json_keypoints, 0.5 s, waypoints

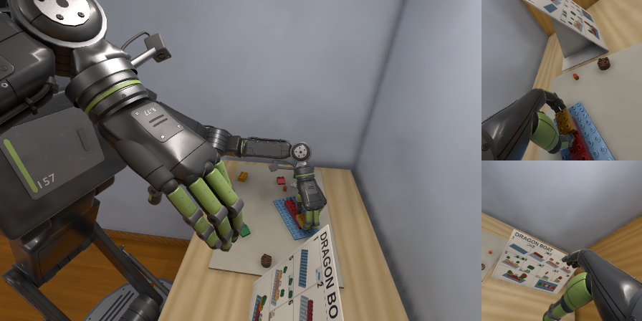R 465 -58 437, 0 0 -100, 100 0 0, 96, tips 15 -12 123, 21 106 124, 4 106 125, -13 107 122, -28 104 102. L 564 369 54, 0 0 -100, -64 77 0, 46, tips 15 -16 124, 24 -77 125, 6 -77 125, -10 -43 56, -22 -41 51. Base. Camera 611 -230 648, -35 77 -54, 91 41 -1
{"right": {"points": [465.3, -57.3, 557.2, 406.7, -57.5, 437.4, 522.7, -57.6, 436.9], "thumb": [14.9, -12.0, 123.1], "index": [21.1, 105.6, 124.2], "middle": [3.9, 106.3, 125.3], "ring": [-12.5, 106.7, 121.6], "little": [-28.2, 104.4, 102.2]}, "left": {"points": [564.0, 369.8, 173.5, 542.9, 395.0, 53.4, 585.1, 343.9, 53.6], "thumb": [15.1, -15.7, 124.1], "index": [24.1, -76.9, 125.3], "middle": [6.3, -77.0, 125.4], "ring": [-10.0, -43.2, 55.8], "little": [-21.8, -41.5, 51.4]}, "base": [0.0, 0.0, 0.000]}

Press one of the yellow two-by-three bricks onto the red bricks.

{"right": {"points": [464.1, -58.0, 557.8, 405.6, -58.2, 438.0, 521.6, -58.2, 437.5]}, "left": {"points": [563.3, 370.4, 176.4, 539.9, 398.8, 56.2, 587.5, 341.1, 56.6], "thumb": [15.0, -11.8, 124.1], "index": [24.1, -81.4, 125.3], "middle": [6.3, -81.6, 125.4], "ring": [-9.9, -40.7, 62.7], "little": [-21.7, -40.2, 55.9]}, "base": [0.0, -0.1, 0.000]}
